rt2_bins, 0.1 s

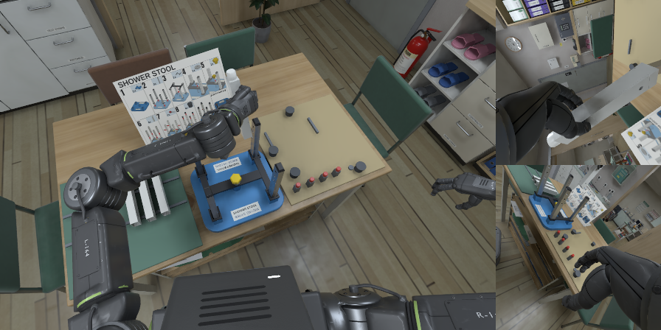R 314 -587 1041, 0 -1 -100, 74 67 -1, 52, tips 12 7 104, 20 72 106, 5 72 105, -9 34 56, -18 32 50. L 600 -43 1174, 87 20 -45, -26 96 -9, 22, tips 13 -21 105, 21 -55 105, 5 -55 106, -9 -36 47, -18 -35 43. Base. Camera 131 -10 1683, 46 -6 -88, -10 -99 2

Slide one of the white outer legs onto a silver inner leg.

0 128 128 128 128 128 128 91 128 128 128 128 128 128 128 128 128 128 128 128 128 128 128 133 117 130 135 118 130 234 128 128 128 128 128 128 128 128 128 128 128 128 128 128 128 128 128 128
